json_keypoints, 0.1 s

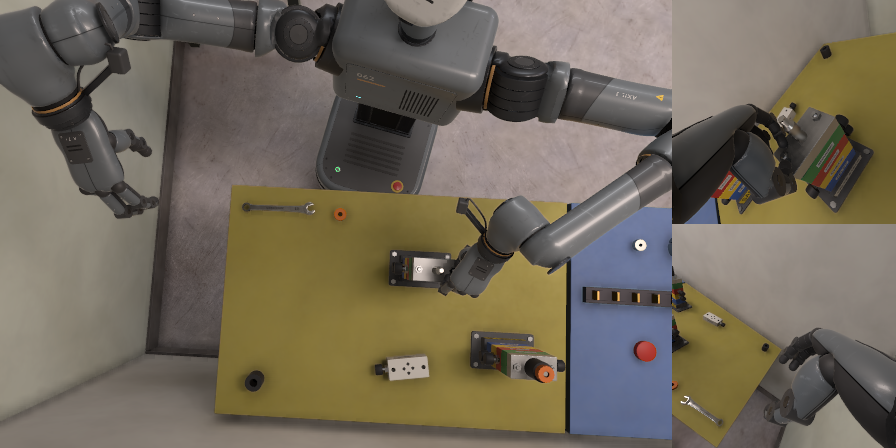R 449 -334 473, -6 16 -98, 94 33 0, 61, tips 17 8 124, 27 85 125, 6 86 124, -13 40 66. L 441 221 183, 0 0 -100, -99 15 0, 8, tips 18 -29 108, 25 -63 110, 6 -44 73, -13 -40 65. Base. Camera 494 -20 1126, -9 -3 -100, -28 96 0
{"right": {"points": [455.7, -353.0, 590.7, 410.6, -347.0, 472.6, 486.5, -320.1, 472.4], "thumb": [16.8, 8.4, 123.5], "index": [27.1, 85.3, 124.8], "middle": [5.6, 85.5, 124.3], "ring": [-13.1, 40.0, 66.4]}, "left": {"points": [440.5, 221.1, 303.2, 427.2, 223.5, 183.2, 454.8, 219.2, 183.3], "thumb": [17.8, -29.0, 107.9], "index": [25.4, -63.0, 109.5], "middle": [5.6, -43.9, 72.7], "ring": [-13.1, -39.7, 64.9]}, "base": [0.0, 0.0, 0.000]}

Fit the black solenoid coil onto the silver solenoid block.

{"right": {"points": [455.7, -353.1, 590.6, 410.6, -347.0, 472.5, 486.5, -320.2, 472.3], "thumb": [16.7, 8.7, 123.5], "index": [26.7, 86.0, 124.8], "middle": [5.6, 86.2, 124.2], "ring": [-13.3, 40.3, 66.1]}, "left": {"points": [440.4, 221.0, 303.2, 427.1, 223.5, 183.2, 454.7, 219.2, 183.3], "thumb": [17.8, -28.6, 107.9], "index": [25.0, -62.4, 109.5], "middle": [5.6, -44.0, 75.1], "ring": [-13.1, -39.8, 66.2]}}
